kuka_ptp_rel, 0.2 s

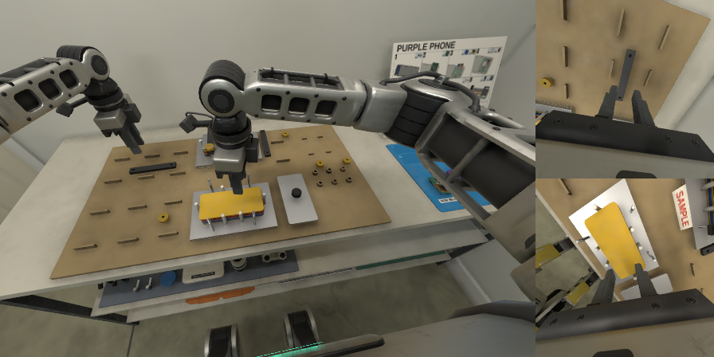R joints 79 15 -82 97 80 -96 5, 406 1 130, 1 0 -100, 97 -25 1, 36. L joints 82 28 -82 47 82 -88 -70, 600 271 109, 0 0 -100, 100 3 0, 27. Torso joints 367. Base. Head -10 50. Camera 116 -13 476, 63 -11 -77, -17 -99 0

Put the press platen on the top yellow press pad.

R: PTP_REL {A1 -1.88, A2 6.28, A3 1.59, A4 4.26, A5 -0.56, A6 -0.61, A7 15.58}
